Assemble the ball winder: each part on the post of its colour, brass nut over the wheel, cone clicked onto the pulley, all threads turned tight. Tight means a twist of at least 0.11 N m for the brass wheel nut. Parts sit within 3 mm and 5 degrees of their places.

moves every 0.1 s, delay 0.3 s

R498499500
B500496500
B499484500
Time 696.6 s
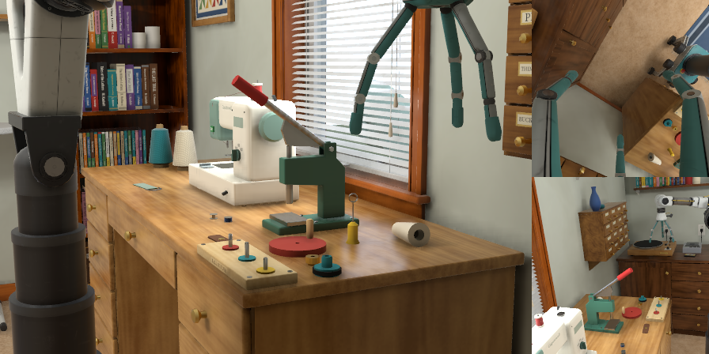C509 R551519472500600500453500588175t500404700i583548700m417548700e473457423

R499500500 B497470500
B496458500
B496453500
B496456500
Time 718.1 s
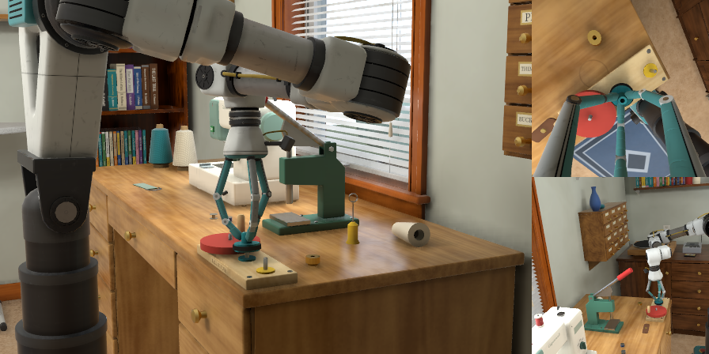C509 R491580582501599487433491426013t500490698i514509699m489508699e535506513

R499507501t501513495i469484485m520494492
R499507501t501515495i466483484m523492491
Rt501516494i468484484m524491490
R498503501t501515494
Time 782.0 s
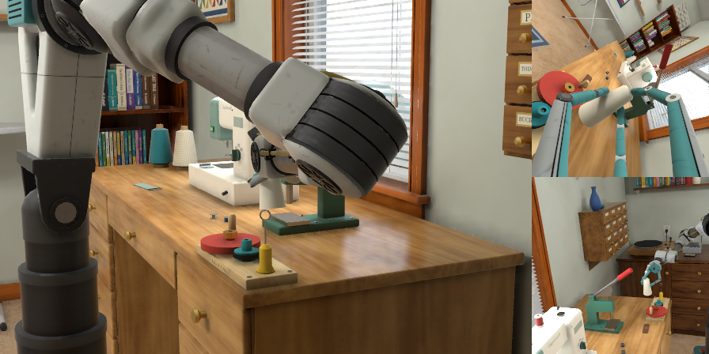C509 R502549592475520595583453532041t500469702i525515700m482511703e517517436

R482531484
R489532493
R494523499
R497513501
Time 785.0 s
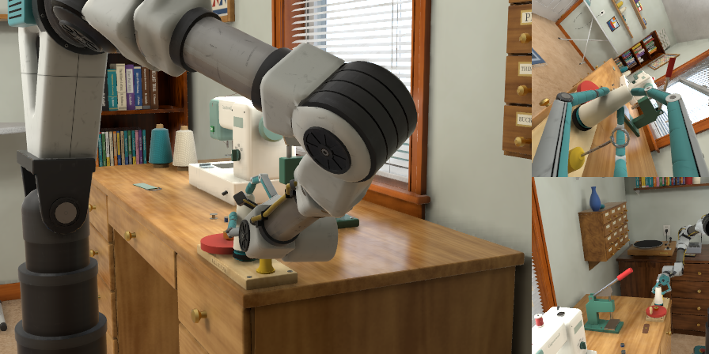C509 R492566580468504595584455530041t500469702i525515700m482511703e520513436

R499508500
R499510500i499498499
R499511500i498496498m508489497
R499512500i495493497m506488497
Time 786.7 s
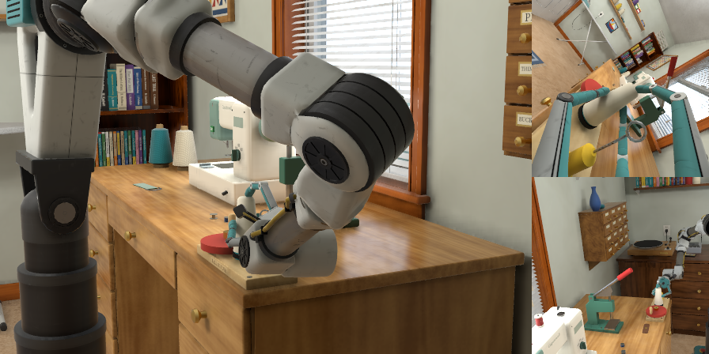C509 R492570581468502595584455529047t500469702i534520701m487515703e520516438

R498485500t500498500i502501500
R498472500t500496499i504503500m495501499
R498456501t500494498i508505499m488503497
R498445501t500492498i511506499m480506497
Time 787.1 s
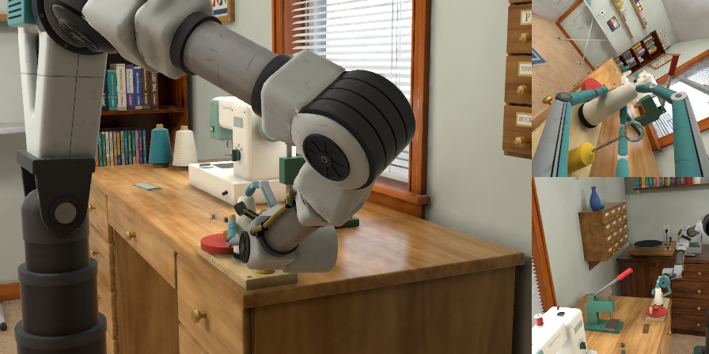C509 R492570580468504595584455530051t500467702i535520701m485516703e520515437

R498438502t500490499i512507499m480508498
R498439502t500493499i507504499m487505499
R498447502t500497499i502501499
R497458502i498499500
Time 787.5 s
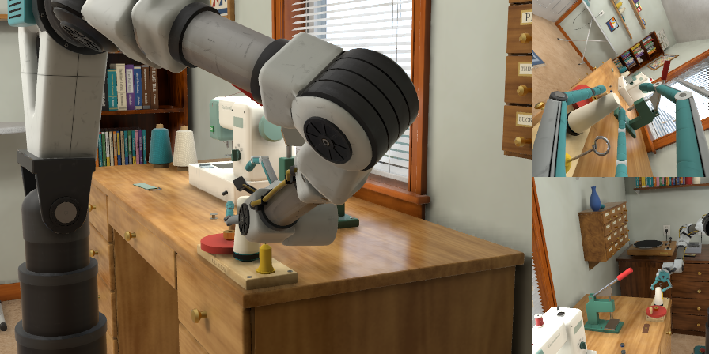C509 R492560580468504595584455530064t500461701i541524700m476518701e519508433

R497474502i497498500
Ri496498500m500499500
Ri496498500
Ri496498500
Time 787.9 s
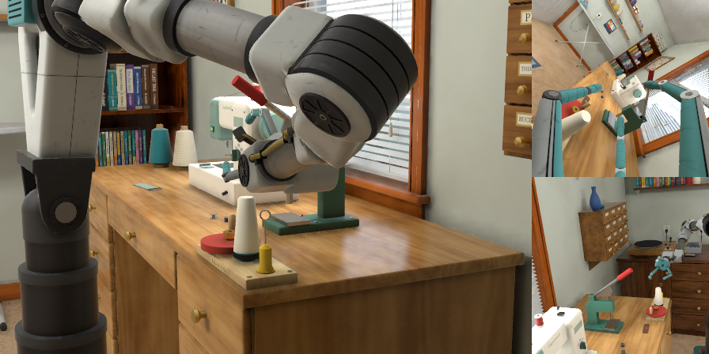C509 R492539580468505595584455530087t500453699i549529699m460524700e518501428

Ri496497500
Ri496497500
Ri497498500
hold
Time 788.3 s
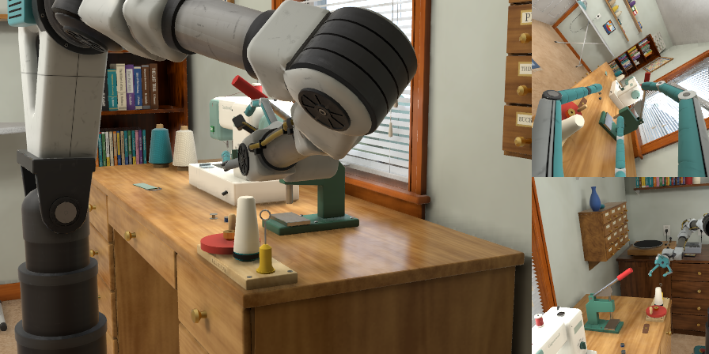C509 R492535580468504595584455530084t500453699i545526699m460523700e517500427

hold
hold
hold
hold
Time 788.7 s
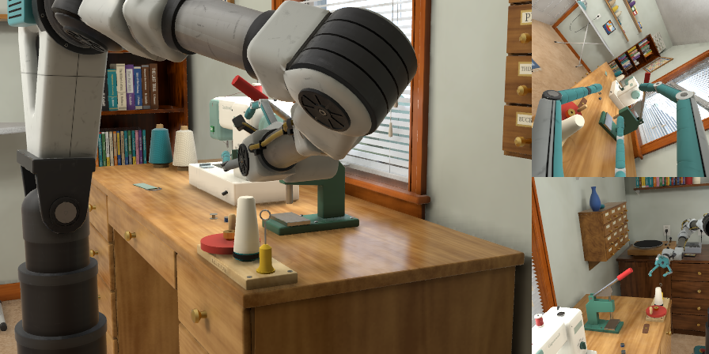C509 R492535580468504595584455530080t500453699i541523699m460523700e517500427

hold
hold
hold
hold
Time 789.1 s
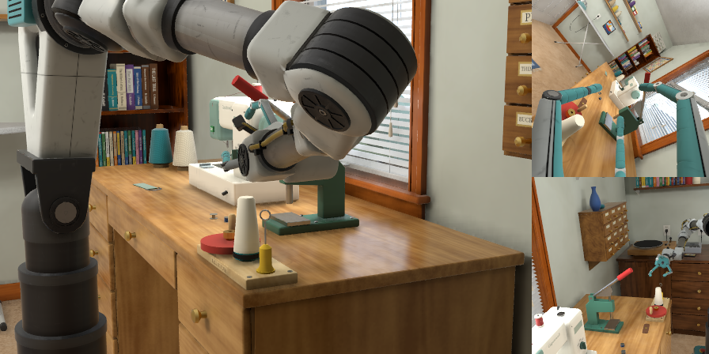C509 R492535580468504595584455530080t500453699i541523699m460523700e517500427

hold
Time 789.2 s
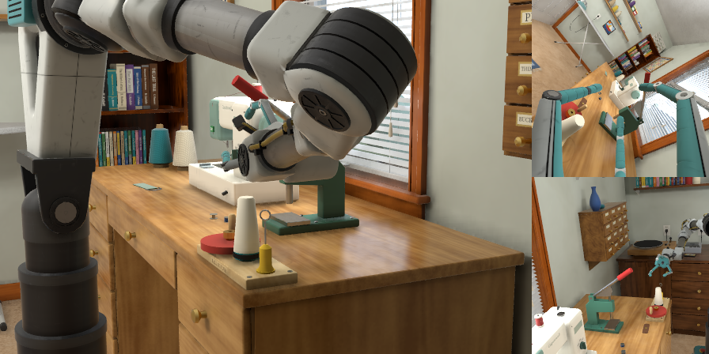C509 R492535580468504595584455530080t500453699i541523699m460523700e517500427

hold
hold
hold
hold
hold
hold
hold
hold
hold
hold
hold
hold
hold
hold
hold
hold
hold
hold
hold
hold
hold
hold
hold
hold
R497500502
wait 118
done
